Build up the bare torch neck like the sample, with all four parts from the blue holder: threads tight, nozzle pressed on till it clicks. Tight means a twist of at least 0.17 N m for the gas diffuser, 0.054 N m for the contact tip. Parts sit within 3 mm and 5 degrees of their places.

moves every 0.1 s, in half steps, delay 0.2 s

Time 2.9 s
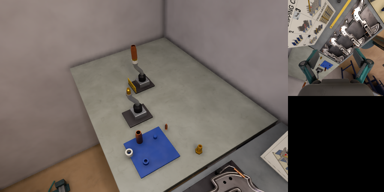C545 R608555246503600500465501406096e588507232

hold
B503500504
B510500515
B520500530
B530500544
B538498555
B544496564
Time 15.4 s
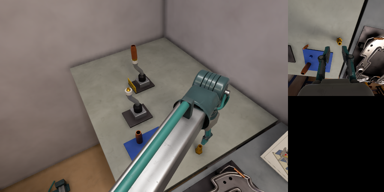C545 R539637335503600503565500424036e522580314

R504524498
R500512500
hold
R500502500
hold
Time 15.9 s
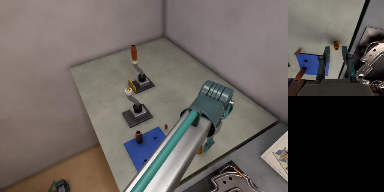C545 R541644334500600500564500423036e526587314

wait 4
R500512498
R500526496500502500500
R500536496
R500534498
R500528500
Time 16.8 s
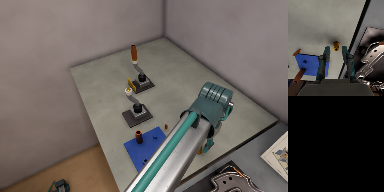C545 R541646333500600500564500423036e526589314

R500520500
R500512500
R500506500
hold
R500500500500500498473
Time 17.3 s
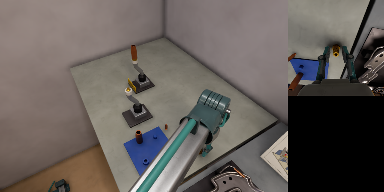C545 R541652333500600500564500423036e526594313

hold
hold
hold
hold
hold
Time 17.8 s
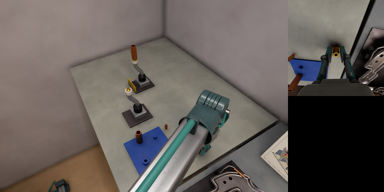C545 R541652333501600500564500423018e526595313

hold
hold
R498476500
R496450502
R491416507500498500500
R481398512
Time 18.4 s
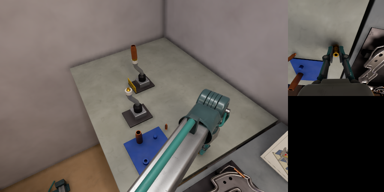C545 R541650333501600500564500423017e526594313

R466388522500494500500
R454390532500492502500
R441398541498490502500
R431406549500490500500
R422416554500488500500
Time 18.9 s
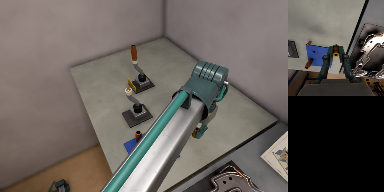C545 R535628338500600500566500425017e521575316

R416424557500488500500
R411432561500488500500
R407438564500486500500
R405446566500486500500
R403450566500486500500
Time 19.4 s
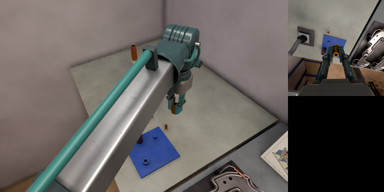C545 R517611350501600500573500431017e506559327

R402458568500486502500
R402462568500486502500
R402468568500486500500
R405476564500486500500
R416488557500488500500
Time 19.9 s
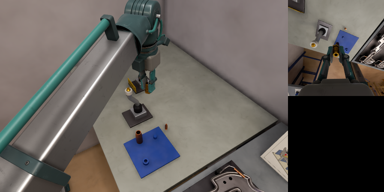C545 R496601364500600500580500440017e487549341

R431496547500490502500
R452506532500492502500
R472514520
R487514510
R495508505
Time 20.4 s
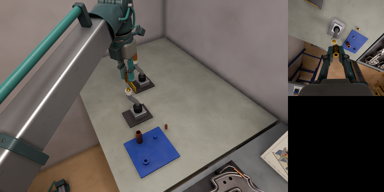C545 R480599375500600500584500446017e472547351

hold
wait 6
R500500500
R500502500
R500514500
R502526498
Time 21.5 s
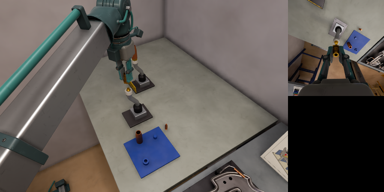C545 R479601376500600500585500447017e471548353

R502536498
R502538500
R500532500
R500526500500506498500
R500514500500544498500
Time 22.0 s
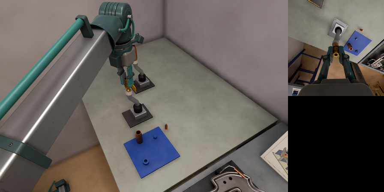C545 R479607376500600500585500447017e471553352

R500506500500590498500
R502502500500622500500
R502502500502634500500
R502502500502638500500
R500502500502638500500
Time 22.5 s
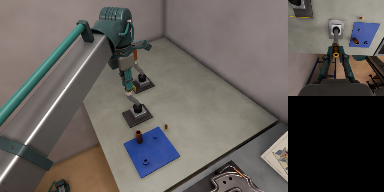C545 R479609376500600500547500412017e471556352

R500502500500638500500
R500502500500638500500
R502502500500638500500
R502502500500638500500
R502502500502638500500
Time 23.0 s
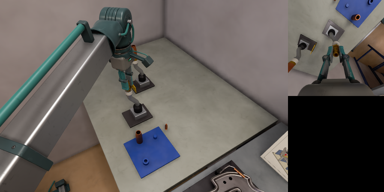C545 R479609375500600500447500415017e471556352

R500502500502640500500
R500502500502640500500
R500502500500638500500
R500502500500638500500
R500502500500638500500
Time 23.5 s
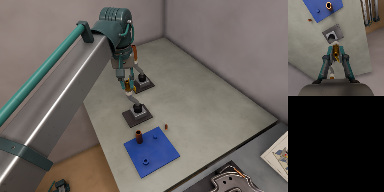C545 R479609375500600500400500503017e471556352

R500502500500638500500
R500502500500638500500
R500502502500638500500
R500502502500638500500
R502502502502638500500
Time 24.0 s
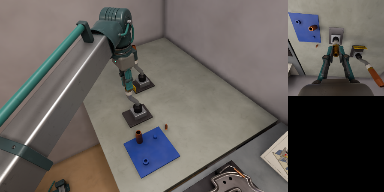C545 R479609375500600500452500588017e471556352

R502502500502638500500
R502502500502638500500
R500502502500638500500
R500502502500638500500
R500502502502638500500
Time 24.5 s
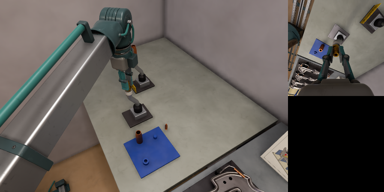C545 R479609376500600500552500586017e471556352

R502502500502638500500
R502502500500632500500
R502500500500592500500
R500500500500548498500
hold
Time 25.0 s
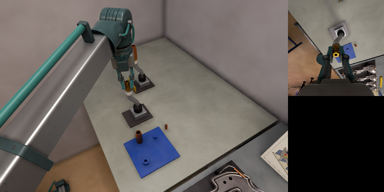C545 R479609376500600500600500501017e471556352

hold
hold
R502500500500454500515
R502500500500408500510
R500500500500374500500
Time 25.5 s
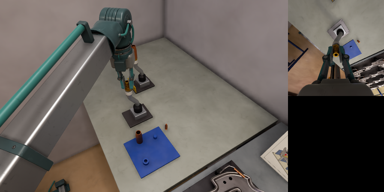C545 R479609376501600500599499490017e470556352

R498500500500364500500
R498500500500362500500
R500500500498362500500
R500500500498362500500
R500500500500362500500
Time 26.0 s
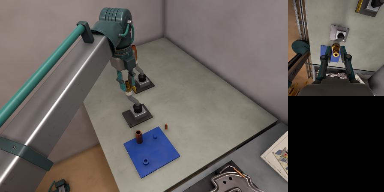C545 R479609376500600500567499574027e471556352

R500500500500362500500
R500500500500362500500
R500500500500362500500
R500500500500362500500
R500500500500362500500
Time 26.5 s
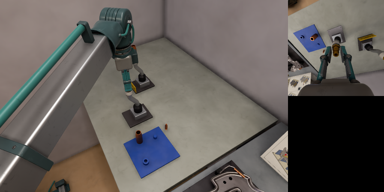C545 R479609376500600500470500595027e471556352

R500500500500362500500
R500500500498362498500
R500500500498362498500
R500500500500362500500
R500500500500362500500
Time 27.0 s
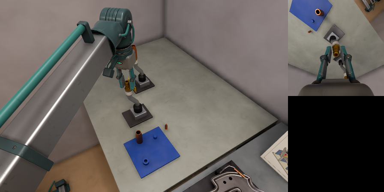C545 R479609376500600500402500522027e471556352

R502500500500362500500
R500500500500362500500
R500500500500362500500
R500500500500362500500
R500500500500362500500
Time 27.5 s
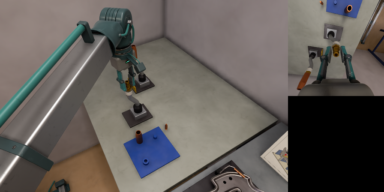C545 R479609376500600500432500427027e471556352

R500500500500362500500
R500500500500362498500
R500500500500362498500
R500500500500362498500
R500500500498376500482
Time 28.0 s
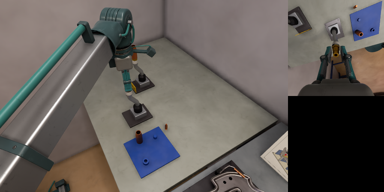C545 R479609376500600500529500404027e471556352

R500500500498454500500
R500500500500542500500
R500500500500608500500
R500500500502632500500
R500500500500638500500
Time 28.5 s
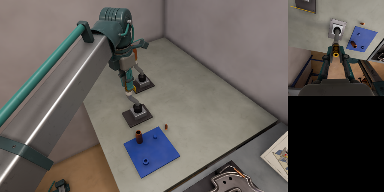C545 R479609376501600500563500422017e471556352

R500500500502638500500
R500500500500638500500
R500500500502638500500
R500500500500638500500
R500500502502638500500
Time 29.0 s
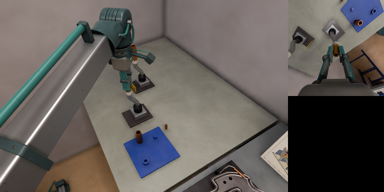C545 R479610375500600500466500406017e471556352

R500500502500638500500
R500500502502638500500
R500500502502638500500
R500500502502638500500
R500500502500638500500
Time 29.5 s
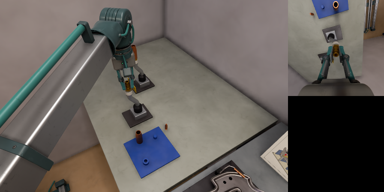C545 R479610375500600500402500482017e471556352

R500500502500638500500
R502500502502638500500
R502500502502640500500
R502500502502640500500
R502500502500638500500
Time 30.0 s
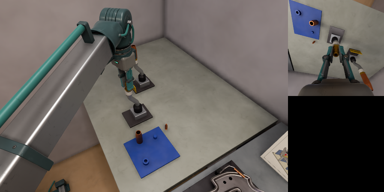C545 R479610375500600500435500576017e471556352

R502500502502638500500
R502500502502638500500
R502500500502638500500
R502500500500638500500
R502500500500638498500
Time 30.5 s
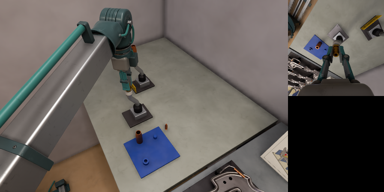C545 R479610376500600500533500594017e471556352

R502500500500638498500
R502500500500638498500
R502500500502632500500
R502500500502592500500
R500500500500548500500
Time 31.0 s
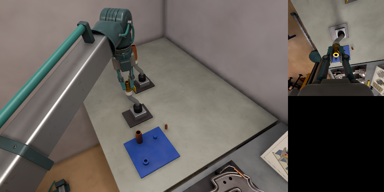C545 R479610376500600500598500519017e471556352

hold
hold
hold
R502500500500454498514
R502500500500408498509
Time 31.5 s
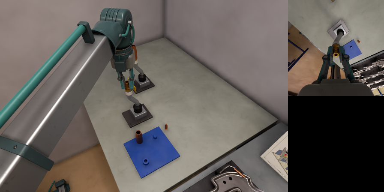C545 R479610376500600500599500489017e471556352

R500500500500374500500
R498500500500364500500
R500500500500362500500
R500500500500362500500
R500500500498362500500
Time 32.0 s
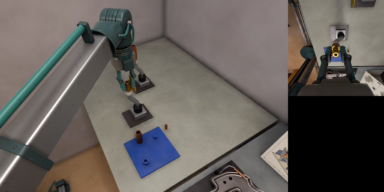C545 R479610376501600500581499558026e471556352

R500500500498362500500
R500500500498362500500
R500500500500362500500
R500500500500362500500
R500500500500362500500
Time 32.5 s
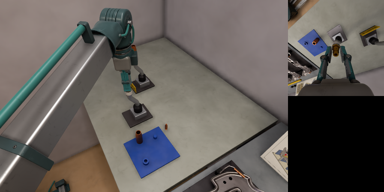C545 R479610376500600500490500600026e471556352

R500500500500362500500
R500500500500362500500
R500500500498362500500
R500500500498362500500
R500500500500362500500
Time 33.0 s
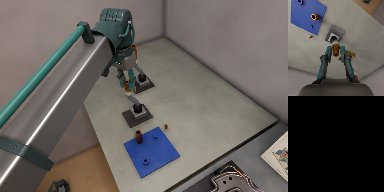C545 R479610376500600500409500542026e471556352

R500500500500362500500
R500500500500362500500
R500500500500362500500
R500500500500362500500
R500500500500362500500
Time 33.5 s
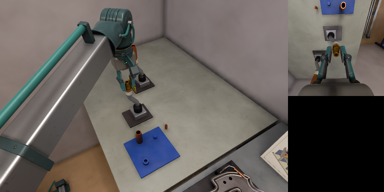C545 R479610376500600500418500443026e471556352

R500500500500362500500
R500500500500362498500
R500500500500362500500
R500500500500362500500
R500500500500362500500
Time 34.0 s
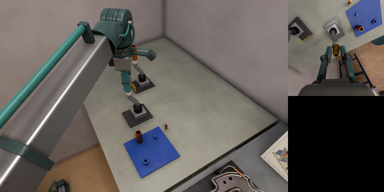C545 R479610376500600500508500400026e471556352

R500500500500376500483
R500500500500454500500
R500500500500542500500
R500500500500608500500
R500500500500632500500
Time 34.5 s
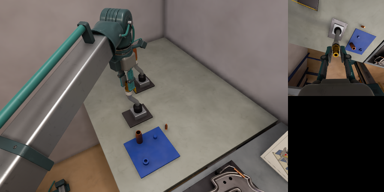C545 R479610376500600500574500433021e471556352

R500500500500638500500
R500500500500638500500
R500500500500638500500
R500500500500638500500
R500500500500638500500
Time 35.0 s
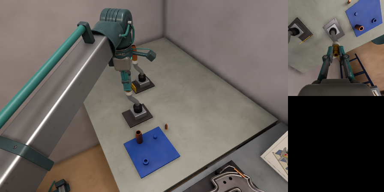C545 R479610376500600500486500401017e471557352

R500500502500638500500
R500500502502638500500
R500500502502638500500
R500500502502638500500
R500500502500638500500
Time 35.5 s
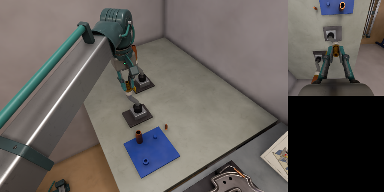C545 R479610375500600500407500462017e471557352

R500500502500638500500
R500500502500638500500
R502500502502638500500
R502500502502638500500
R502500502500638498500
